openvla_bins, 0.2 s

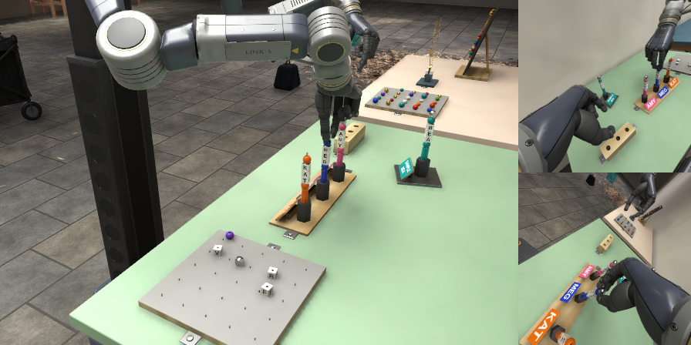R 137 -80 881, 0 89 46, 38 -42 82, 8, tips 14 34 125, 24 55 126, 6 59 126, -10 40 66, -21 39 60. L 241 -277 1132, -21 97 11, -63 -22 74, 18, tips 15 -23 124, 15 -71 126, 6 -43 74, -10 -40 66, -21 -39 59. Base. Camera 487, 0 -88 -47

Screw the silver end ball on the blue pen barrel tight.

127 128 128 128 195 164 0 129 134 127 128 129 127 128 125 127 128 128 127 128 128 127 128 128 128 128 128 128 48 128 128 128 128 128 128 128 128 128 128 128 128 128 128 128 128 128 128
